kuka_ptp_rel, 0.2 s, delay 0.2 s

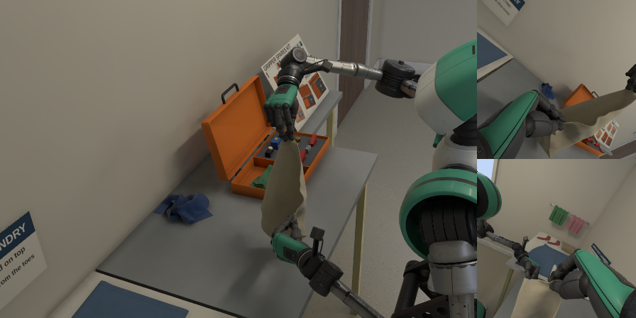R joints 100 43 -74 88 138 -72 -38, 467 -36 1165, -21 35 -92, 8 94 34, 0, tips 14 40 125, 24 48 125, 6 50 126, -10 43 56, -22 42 51. L joints -16 25 -3 133 69 -29 46, 421 79 978, 22 -97 -8, -97 -22 5, 0, tips 14 -41 126, 25 -48 125, 4 -49 126, -10 -42 56, -22 -42 51. Torso joints 258. Base. Camera 23 1115 1838, 39 -76 -51, -90 -42 -6

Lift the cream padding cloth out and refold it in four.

R: PTP_REL {A1 0.10, A2 3.59, A3 -0.80, A4 4.33, A5 -2.18, A6 4.25, A7 6.41}
L: PTP_REL {A1 1.87, A2 2.52, A3 1.67, A4 0.84, A5 -0.32, A6 -3.19, A7 1.08}
